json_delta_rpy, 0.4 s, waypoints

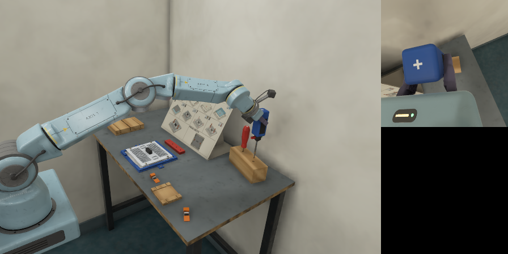R 878 -203 1061, 74 -18 -65, -24 -97 -1, 41. Base. Camera 71 -796 1481, 55 72 -43, 81 -59 4

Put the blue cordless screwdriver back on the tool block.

{"arm": {"position": {"x": -1.4, "y": 0.1, "z": -8.0}, "rotation": {"roll": 0.1, "pitch": -0.2, "yaw": -0.3}, "grip": 0.44}, "base": {"forward": 0.0, "left": 0.1, "turn_left": 0.0}}
